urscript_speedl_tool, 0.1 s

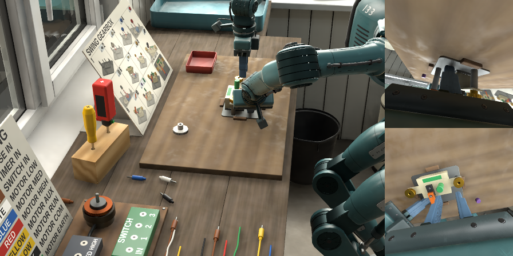R 133 853 1666, 1 100 0, 18 0 98, 30. L 150 935 1576, 1 74 68, -100 1 0, 0. Base. Camera 973, -1 54 84, 100 2 0

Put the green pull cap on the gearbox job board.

speedl(in_tool([0.033, -0.044, -0.005, 0.00, 0.00, 0.00]), a=5) # right
rq_move(186) # right
speedl(in_tool([0.000, 0.000, 0.000, 0.00, 0.00, 0.00]), a=5) # left
rq_move(254) # left
set_base([0.000, 0.000, 0.00])
